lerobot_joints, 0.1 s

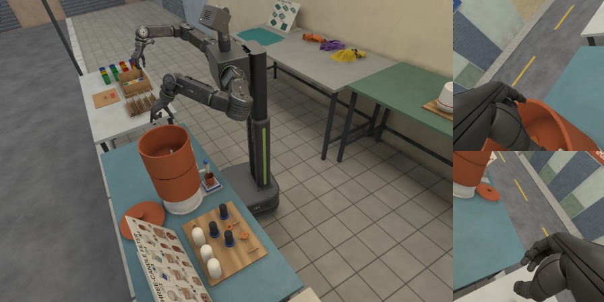R joints 122 72 -108 90 117 -69 -29, 519 -361 1185, 0 0 -100, 71 71 0, 22, tips 13 22 105, 20 57 105, 5 56 105, -8 34 56, -18 33 50. L joints 131 79 -109 124 85 -74 40, 454 301 1190, 0 0 -100, -99 10 0, 60, tips 13 11 103, 13 -89 104, 5 -36 62, -9 -34 56, -18 -33 50. Torso joints 782. Base. Camera 374 1369 1858, -13 -74 -66, -96 27 -11
{"right_j1.pos": 121.7, "right_j2.pos": 71.9, "right_j3.pos": -108.2, "right_j4.pos": 89.7, "right_j5.pos": 116.9, "right_j6.pos": -69.4, "right_j7.pos": -29.1, "right_grip.pos": 27, "right_thumb_x.pos": 12.6, "right_thumb_y.pos": 21.8, "right_thumb_z.pos": 104.9, "right_index_x.pos": 20.2, "right_index_y.pos": 56.7, "right_index_z.pos": 105.0, "right_middle_x.pos": 5.1, "right_middle_y.pos": 56.3, "right_middle_z.pos": 105.0, "right_ring_x.pos": -8.2, "right_ring_y.pos": 34.0, "right_ring_z.pos": 55.6, "right_little_x.pos": -18.0, "right_little_y.pos": 32.6, "right_little_z.pos": 50.1, "left_j1.pos": 131.3, "left_j2.pos": 79.3, "left_j3.pos": -109.4, "left_j4.pos": 124.0, "left_j5.pos": 84.7, "left_j6.pos": -74.5, "left_j7.pos": 40.0, "left_grip.pos": 75, "left_thumb_x.pos": 13.1, "left_thumb_y.pos": 10.7, "left_thumb_z.pos": 103.2, "left_index_x.pos": 12.7, "left_index_y.pos": -88.6, "left_index_z.pos": 104.0, "left_middle_x.pos": 5.2, "left_middle_y.pos": -36.3, "left_middle_z.pos": 62.1, "left_ring_x.pos": -8.6, "left_ring_y.pos": -33.5, "left_ring_z.pos": 55.7, "left_little_x.pos": -17.8, "left_little_y.pos": -33.1, "left_little_z.pos": 50.1, "t1.pos": 781.6, "forward.pos": 0.0, "left.pos": 0.0, "turn_left.pos": 0.0}

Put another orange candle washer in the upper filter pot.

{"right_j1.pos": 121.6, "right_j2.pos": 71.8, "right_j3.pos": -108.2, "right_j4.pos": 89.6, "right_j5.pos": 116.9, "right_j6.pos": -69.4, "right_j7.pos": -29.2, "right_grip.pos": 28, "right_thumb_x.pos": 12.6, "right_thumb_y.pos": 21.1, "right_thumb_z.pos": 104.2, "right_index_x.pos": 20.2, "right_index_y.pos": 56.5, "right_index_z.pos": 105.0, "right_middle_x.pos": 5.1, "right_middle_y.pos": 56.3, "right_middle_z.pos": 105.0, "right_ring_x.pos": -8.3, "right_ring_y.pos": 33.8, "right_ring_z.pos": 55.2, "right_little_x.pos": -17.7, "right_little_y.pos": 32.6, "right_little_z.pos": 49.4, "left_j1.pos": 131.4, "left_j2.pos": 80.5, "left_j3.pos": -109.4, "left_j4.pos": 123.4, "left_j5.pos": 84.4, "left_j6.pos": -74.8, "left_j7.pos": 38.9, "left_grip.pos": 74, "left_thumb_x.pos": 13.0, "left_thumb_y.pos": 9.2, "left_thumb_z.pos": 103.8, "left_index_x.pos": 12.7, "left_index_y.pos": -87.2, "left_index_z.pos": 104.5, "left_middle_x.pos": 5.2, "left_middle_y.pos": -36.9, "left_middle_z.pos": 61.5, "left_ring_x.pos": -8.7, "left_ring_y.pos": -33.4, "left_ring_z.pos": 55.7, "left_little_x.pos": -17.3, "left_little_y.pos": -33.1, "left_little_z.pos": 49.9, "t1.pos": 781.5, "forward.pos": 0.0, "left.pos": -0.1, "turn_left.pos": 0.0}
